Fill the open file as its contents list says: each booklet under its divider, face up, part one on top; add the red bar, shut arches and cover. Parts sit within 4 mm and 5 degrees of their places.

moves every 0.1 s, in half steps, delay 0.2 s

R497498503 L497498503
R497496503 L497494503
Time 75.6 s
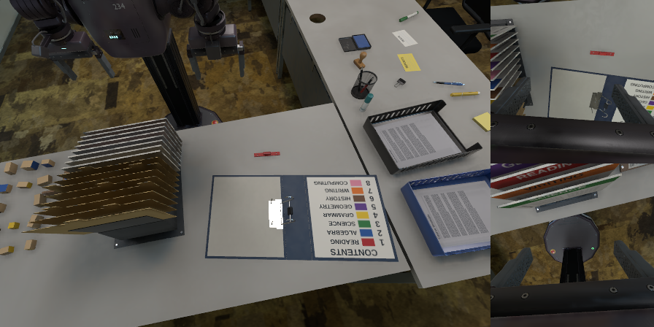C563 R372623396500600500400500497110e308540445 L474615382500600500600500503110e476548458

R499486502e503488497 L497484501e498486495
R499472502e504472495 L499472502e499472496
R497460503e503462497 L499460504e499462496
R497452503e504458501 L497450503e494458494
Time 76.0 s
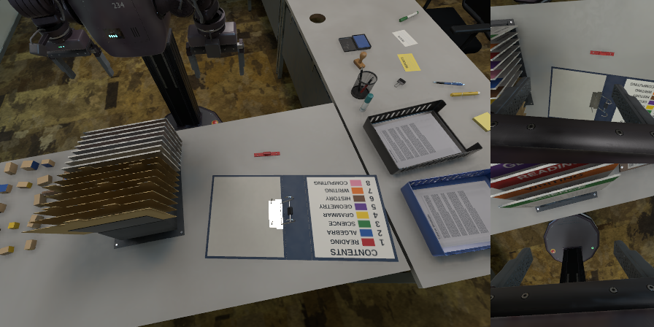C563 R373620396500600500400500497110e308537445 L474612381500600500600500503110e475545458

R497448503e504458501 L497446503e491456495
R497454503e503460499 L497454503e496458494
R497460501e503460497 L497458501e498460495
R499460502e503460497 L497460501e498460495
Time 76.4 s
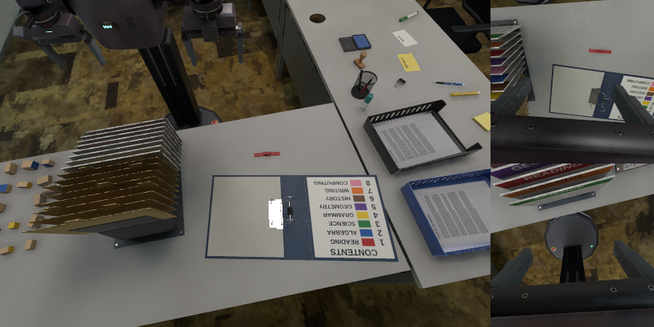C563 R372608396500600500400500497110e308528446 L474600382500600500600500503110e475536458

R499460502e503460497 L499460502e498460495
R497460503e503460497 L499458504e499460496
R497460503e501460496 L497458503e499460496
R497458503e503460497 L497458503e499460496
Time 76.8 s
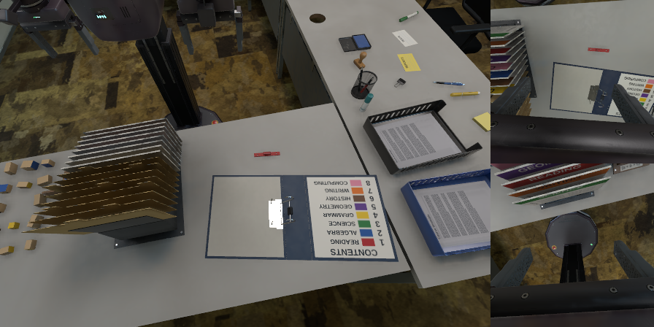C563 R372600396500600500400500497110e309519446 L474591382500600500600500503110e475527458

R497458503e503460497 L497458503e498460495
R497458501e503460497 L497458503e498460495
R499462502e503460497 L497460503e500462494
R499466504e502462494 L497464503e502462494
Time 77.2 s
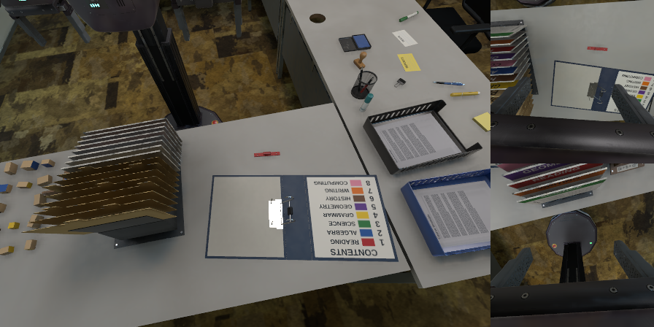C563 R372591396500600500400500497110e309510446 L474583382500600500600500503110e475518458

R497474503e500466489 L497474503e506468494
Re501482492 Le504482495
L497496501
hold
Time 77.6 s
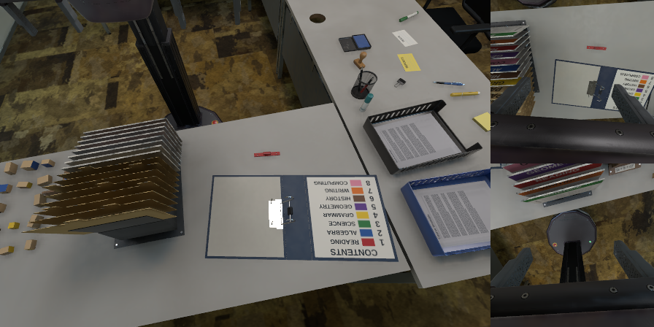C563 R372587396500600500400500497110e308503445 L474579382500600500600500503110e476511458

hold
hold
hold
B503497508
B510491524
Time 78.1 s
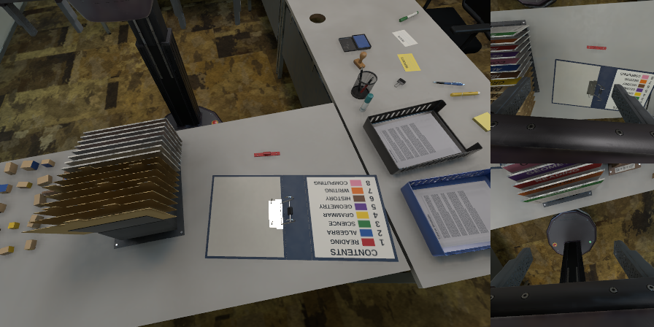C563 R372587396500600500400500497110e308503445 L474578381500600500600500503110e476512458

B518485541
B524481554
B527479559
B526479556
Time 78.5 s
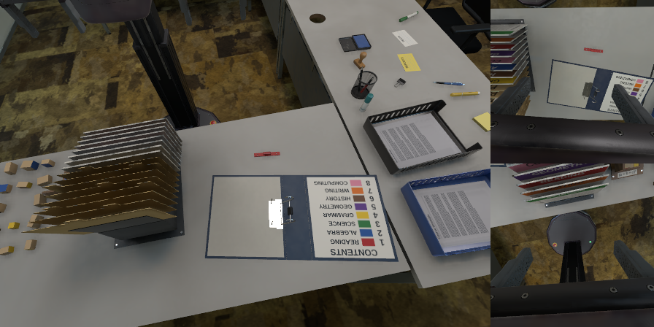C563 R377586391500600500401500488110e308503430 L479578386500600500599500512110e473511461

B521483547
B514489532
B506495515
B503495512
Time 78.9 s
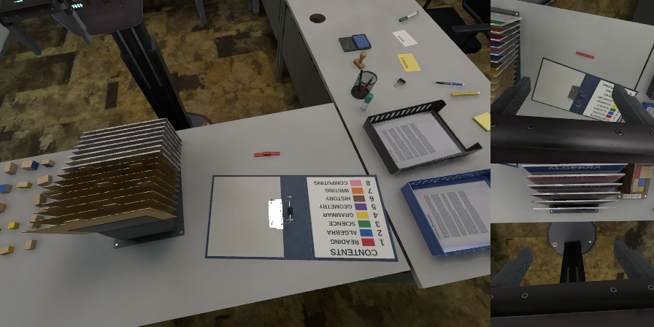C563 R385587379500600501404500472110e311503411 L486579390500600500596500528110e469512466

B507489525
B514480543
R493502489 L493500489 B519473556
B521471559
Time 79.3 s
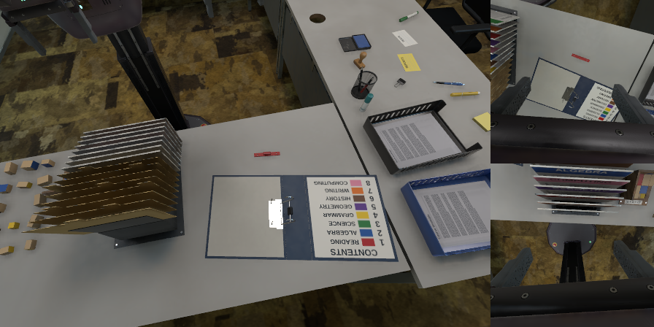C563 R389586379500600499407499464110e312503402 L489578398500600499593501536110e466511469

B520473556
B515479545
B509487530
hold
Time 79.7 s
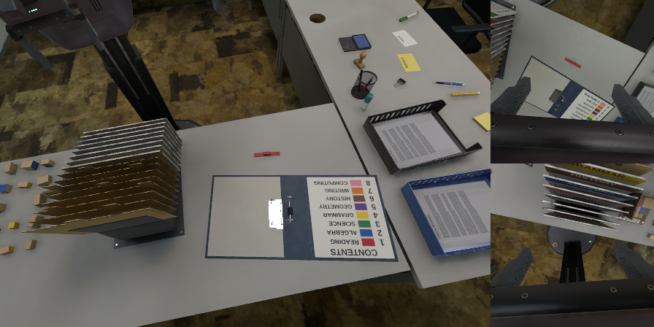C563 R395587368500600501414500450110e316503383 L491578404500600500586500550110e457512474

hold
hold
hold
hold
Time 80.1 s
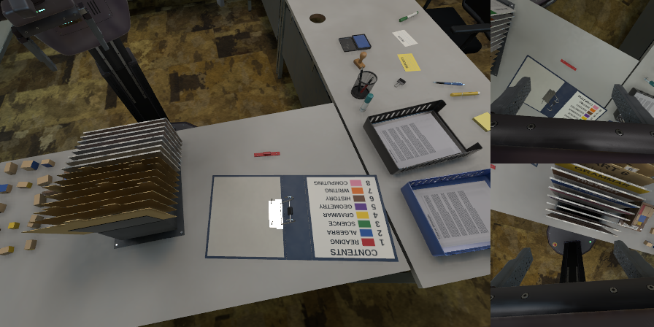C563 R397586371500600500415500448110e317503381 L492578408500600500585500552110e456512475

hold
hold
hold
hold
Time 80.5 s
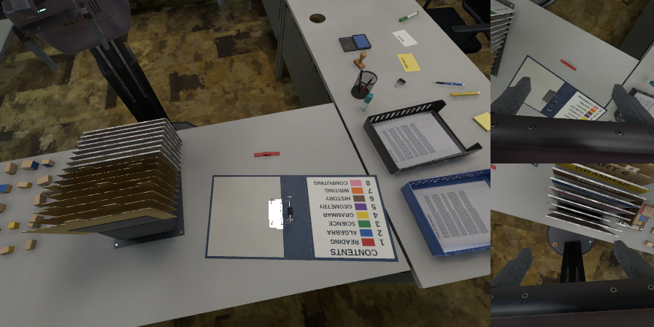C563 R397587369500600500415500448110e317503381 L492578407500600500585500552110e456511475

hold
R496506501502512501460 L496508492493506502460e506504506
R494512498503526503460 L493516483484512503460e513512524
R492520497506542506460 L494524476475518506460e529530544
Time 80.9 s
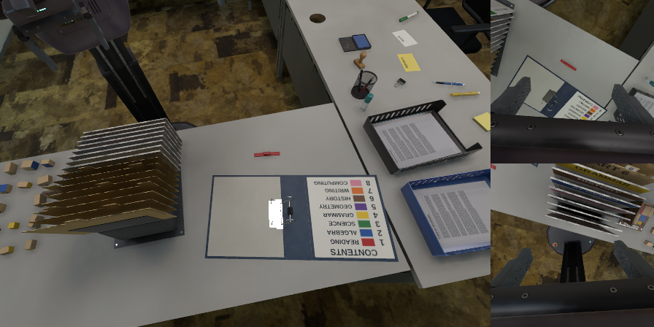C563 R397587370500600500414500449110e317504380 L492579408500600499586501552110e456512476

R494526500507554509500 L495528473468524507500
R496530501507560509460 L498530470461526507460
R494530500507564509460 L499528468457526506460
R492530499507568509460 L499528468456526505460
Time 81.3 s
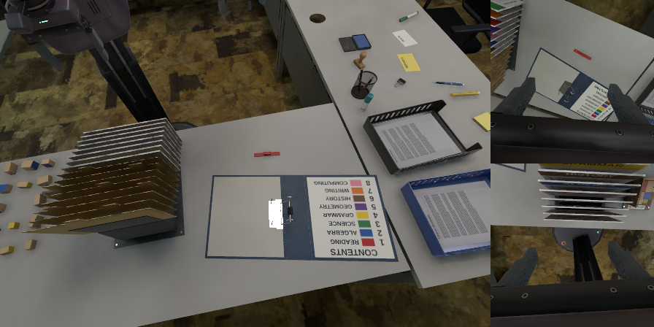C563 R396592369495600506402496481080e321507374 L491584402494598479592514536083e464521488

R490530498507566511460 L497526467458524504465
R491530497507566511460 L495528466460524500500
R492530497507566511468 L493530466460524498500
R494530498509566512500 L491532465463522497500
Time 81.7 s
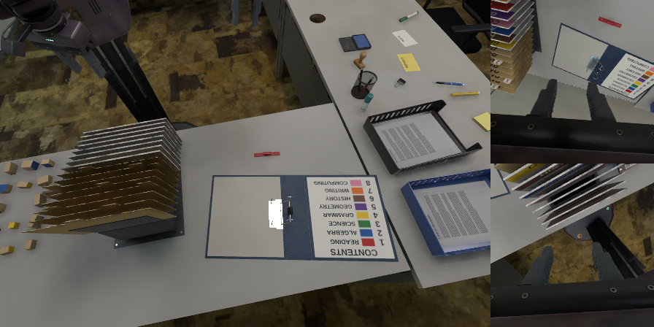C563 R395599369492598515408487536030e323513365 L492592393483584449596525508026e473540500

R494528498509566512500 L489534466463522495500
R492528497506566513500 L484536467466522494500e521594507
R494528498505566515500 L481536465467522492500
R494528498507566515500 L480536467468520488500
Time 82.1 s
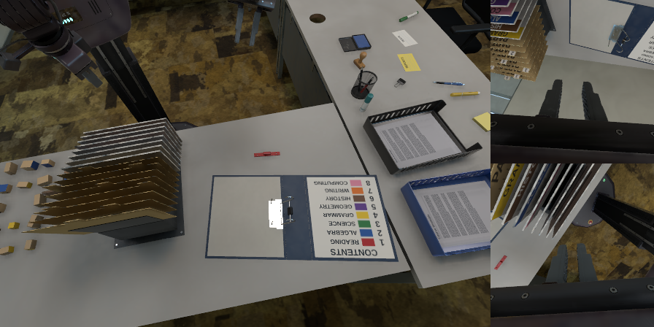C563 R395606368493597525438476575012e322521356 L490600385475568431597521485026e478561504

R495528496508566513500 L479534471469516487500
R495528496508564513500 L477532475471514487500
R493528495507564515500 L477532477471514487500
R493528495507566517500e488534479 L479530482471512485500
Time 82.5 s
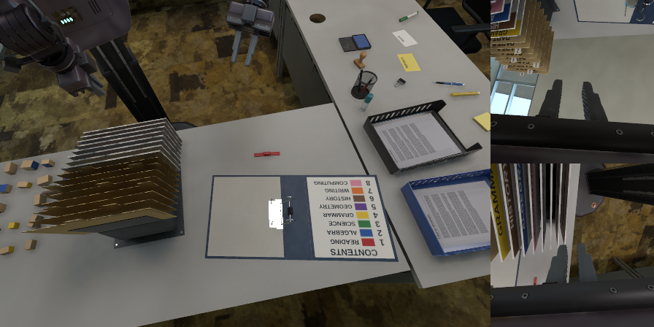C563 R394612367496595532478468592012e320530348 L487607378470555422595509470026e479583503

R495526496507566517500 L482528485472510483500
R496526494507564515500 L484528490474506482500
R495526492507564515500 L488530493474504482500
R493526491508566518500 L488532498474502482500
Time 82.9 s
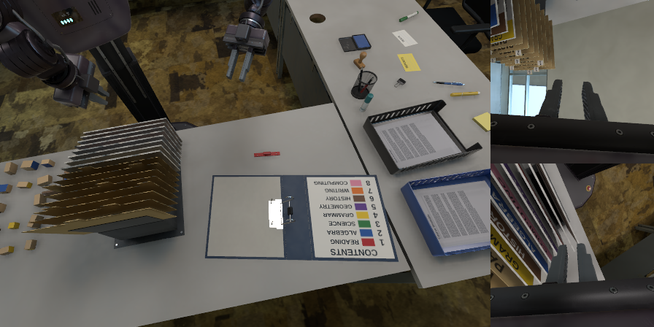C563 R394619366503592538535463586012e316538343 L483615374470539413592488462026e475595504

R493526491508566518500 L490532503475500480500
R493526491508564518500 L491534507475498480500
R493526491508564518500e480528491 L490534511476496479500e467532520
R493526491508564518500 L487536512478494479500
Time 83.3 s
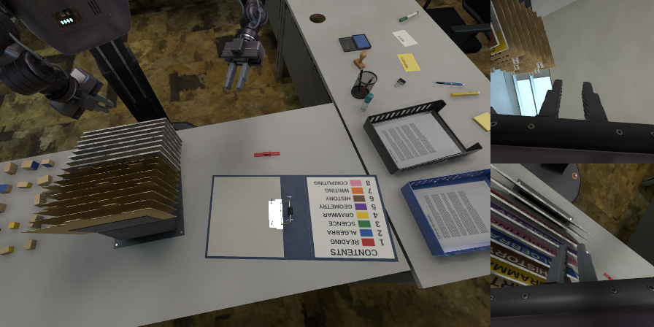C563 R393625364510591541576466556012e310547340 L482622373474527407588468466026e468605508

R491526490508566518500 L484534514478492479500
R490526488508566518500 L481534517476490479500
R490526488508564518500 L477532517477488477500
R489526490508564518500 L476530519477486477500
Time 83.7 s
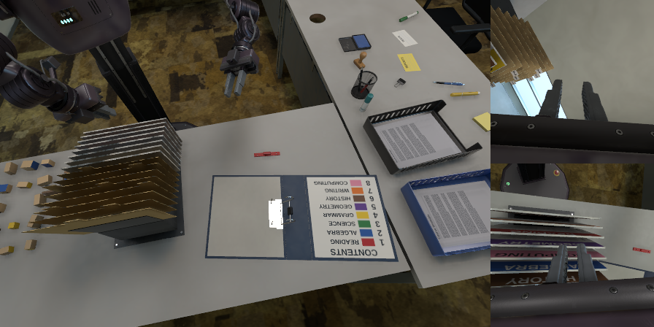C563 R392630361517590540595475516012e304553338 L480629376482516403584451476026e458612514

R487524489508564518500e478520501 L475528521476484479500
R487524489508564518500e478518501 L473526522478482479500
R487526489508566518500e478520501 L475524523478478477500
R485526488508566518500 L475522523480476478500
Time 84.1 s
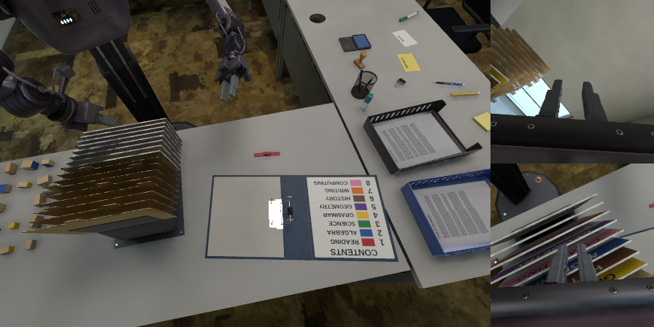C563 R390636359523590536594489468012e299559338 L475636380494500400576435496026e445619518

R483526488508564518500 L475520523480474478500
R483524488509564516500 L475518523480472478500
R483524488507564515500 L473520522482470479500
R483522489507562515500 L472516520484472479500
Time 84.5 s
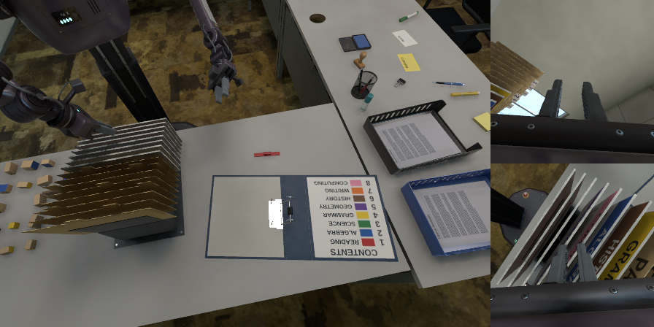C563 R387642355528592529563505422012e294564339 L469642386514483403560423522026e430625520

R484522490507558515500e493506502 L472514518486474480500
R488518493506544513500 L478512513488480485500
R491512497504532508500 L484510509491486490500
R494506500501518504500 L492504505496492494500
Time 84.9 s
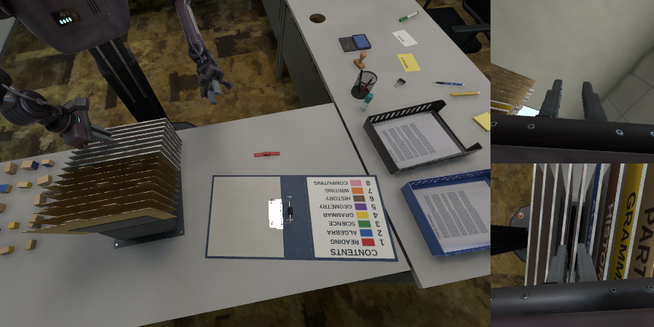C563 R383647353528593522525515404012e292566339 L463645389529470409542419540026e418629518

R497500501
L499498502
hold
hold
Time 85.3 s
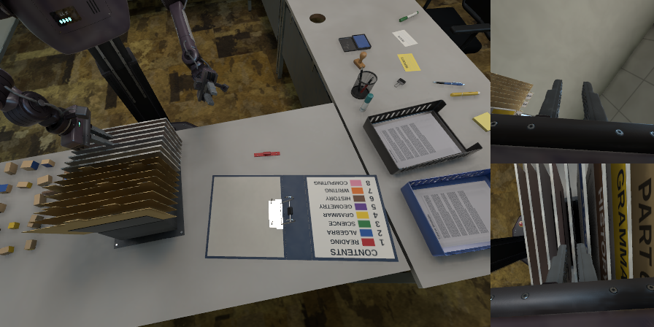C563 R383648353528594520517515403012e291566339 L462646389532468411539419543026e415630517

hold
hold
R499498504 L499498504
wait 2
L499498502
hold
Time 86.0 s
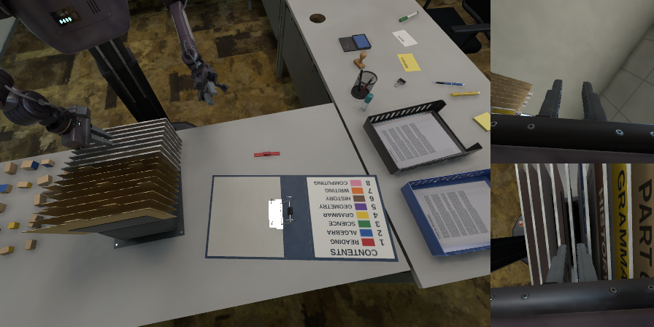C563 R383648353528594520517515403012e291566339 L462646390531468411539419543026e415630517

R499506502
R498520506
R497534508
R497538508
R499538508
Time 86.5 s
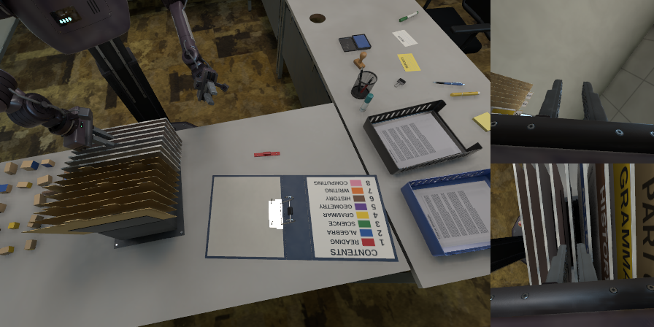C563 R383653353528594520517516403012e291568339 L462646390531468411539419543026e415630517

R499534508
R500524506
R498512506
hold
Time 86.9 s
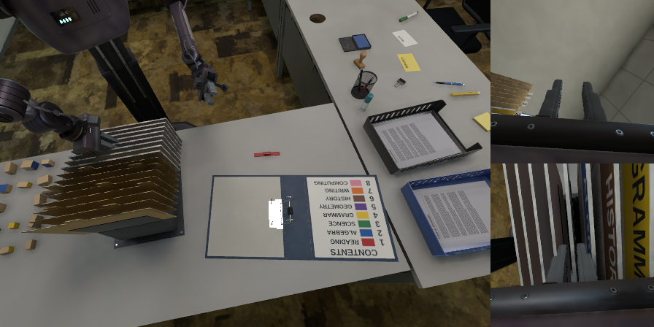C563 R383660355528594520517516403012e293571339 L462646389531468411539419543026e415630517

hold
R499498502500500500488
hold
hold
hold
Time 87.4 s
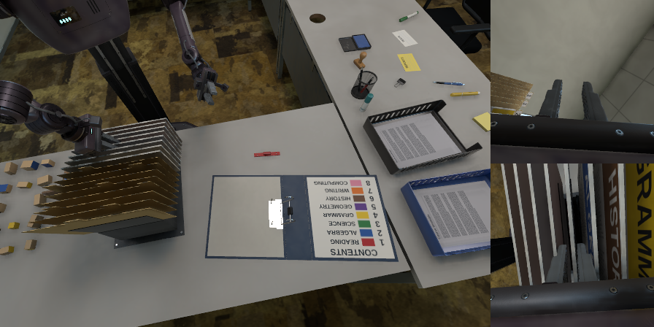C563 R382660355528594520517516403005e293572339 L462646390531468411539419543026e415630517

hold
hold
R500484500
R501460498
R508432496501500496500e496468505
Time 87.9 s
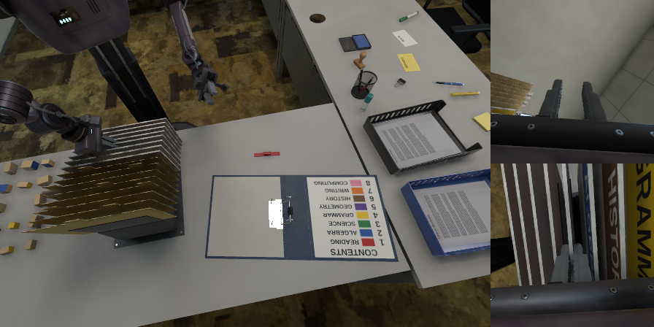C563 R382660355528594520517516403004e293571339 L462646389531468411539419543026e415630517

R520408499502500494500
R535400498502500490500
R556402499501502485500
R572410500503504480500
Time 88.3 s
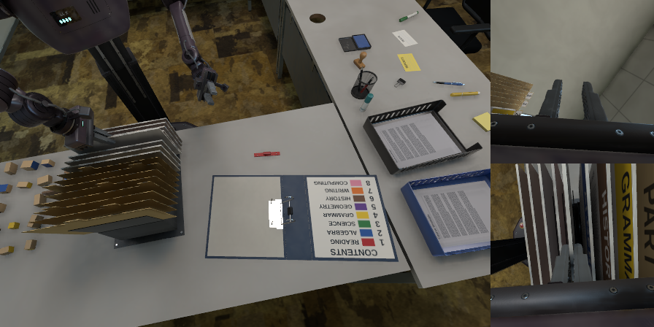C563 R387641354532593521517516403004e292564339 L462646390531468411539419543026e415630517

R585418501505504474500
R591426501506506470500e523490495
R595428502506508470500
R596430500507508469500
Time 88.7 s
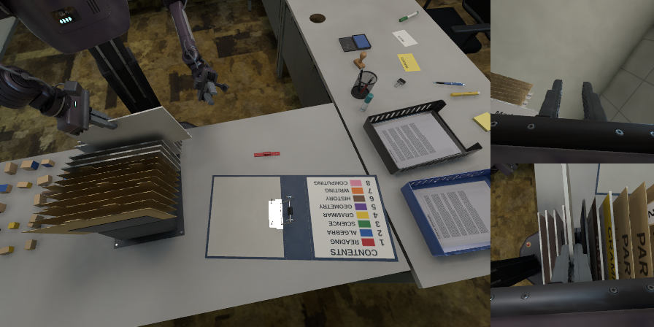C563 R402625353545586522517516403004e296561338 L462646389531468411539419543026e415630517

R599432497510510467500
R600438494512514468500
R601446490513516469500
R597458486515520469500e543524492
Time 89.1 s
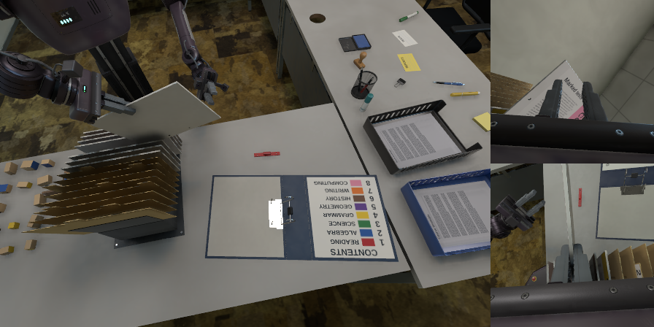C563 R424611353566572524514519403004e304563336 L462646390532468411539419543026e415630517

R592470482518524473500e543528492
R582486479520526480500e545534493
R573504475523526485500e544536495
R564520476526526488500e546540497
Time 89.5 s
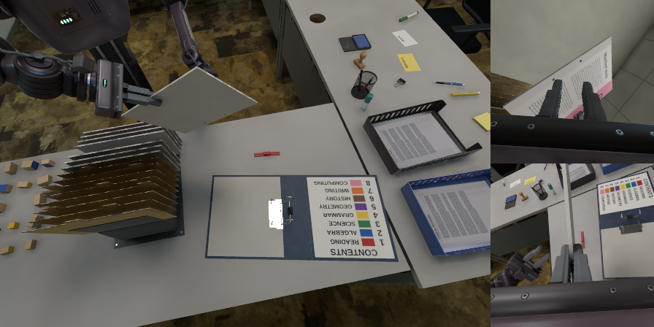C563 R448603349583552519502531405004e314569335 L462646390531468411539419543026e415629517

R555528477527528491500
R547536481525528494500
R541544485525528496500
R539548493527528495500
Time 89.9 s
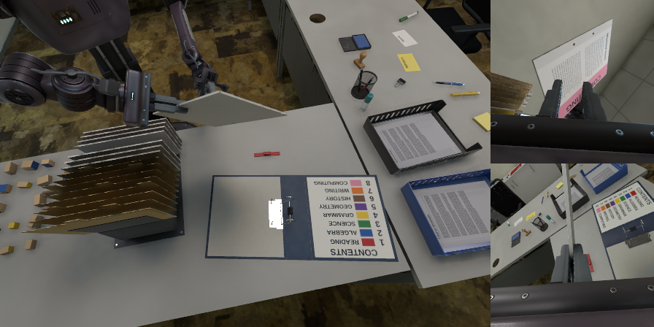C563 R461608344589544510486549414004e323577335 L462646390531468411539419543026e415630517

R537550498527528495500
R533552508527526497500e536544513
R533554516527526495500e534548517
R531554526527526495500e535552521
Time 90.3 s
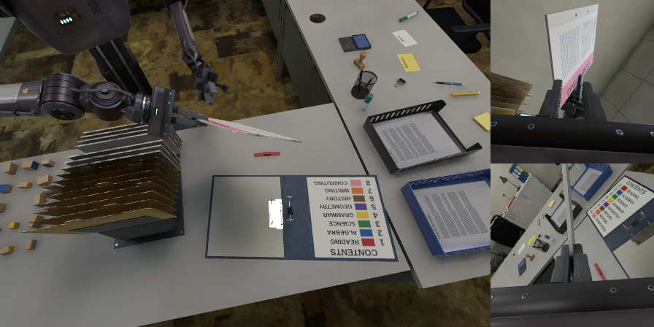C563 R469618343591541501472564429004e331587338 L462646390532468411539419543026e415630517

R529554536525524494500e534554525
R524546539522522493500e532548524
R517534536517516493500
R508518524510510495500
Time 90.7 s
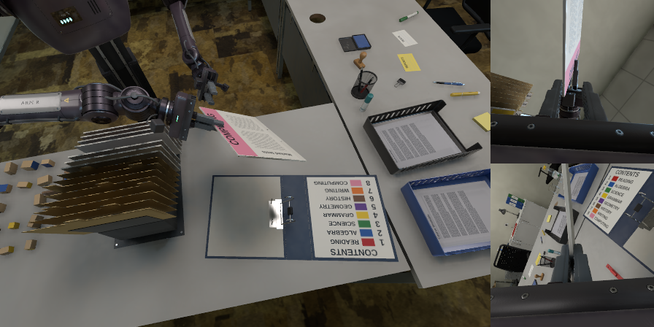C563 R476631349592539491462577449004e338598343 L462646390532468411539419543026e415630517

R500506511
R497498501501500498500
hold
hold
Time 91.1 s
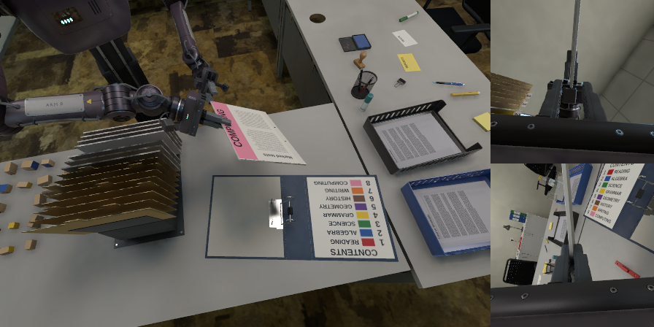C563 R479634353592538488461581457004e340601344 L462646390531468411539419543026e415630517

hold
hold
R495496502 L496498501
hold
hold
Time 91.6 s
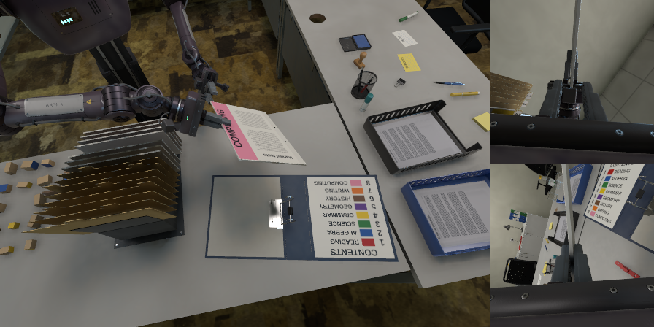C563 R479634353592538488461581457004e340601344 L462646390531468411539419543026e415630517

hold
L503492486
L510484467
L512480455
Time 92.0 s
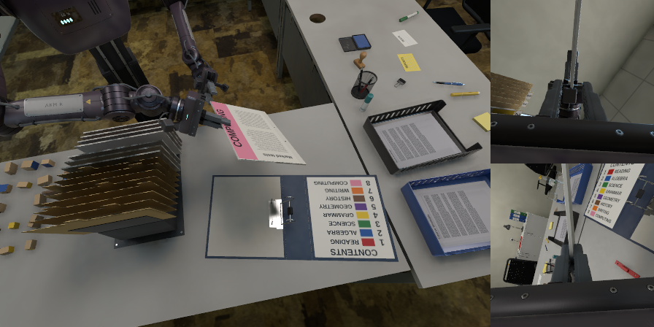C563 R479634353592538488461581457004e340601344 L463645388531468411539419543026e416631517

L513482453
L510484459
L507486469
L504490482
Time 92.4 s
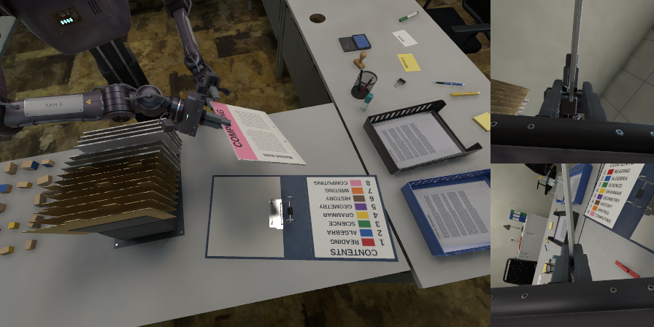C563 R479634353592538488461581457004e340601344 L466641378531468411539419543026e419635510

L499496496
hold
L497498503500500500474
hold
